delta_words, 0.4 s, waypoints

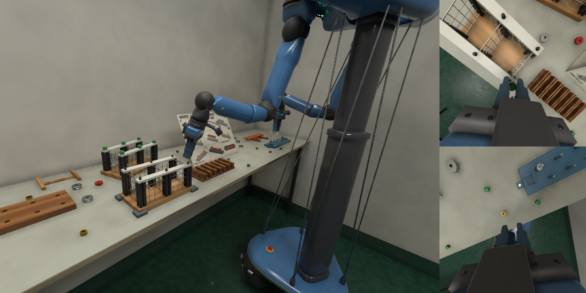R 417 274 1375, 0 100 1, 83 0 56, 19. L -111 278 767, -27 96 5, 19 0 98, 17. Base. Camera 439, 2 30 95, 100 -7 0

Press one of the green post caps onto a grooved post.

R tipright 1 L left 2 down 18 near 4 tipaway 0 close 17 B499500501
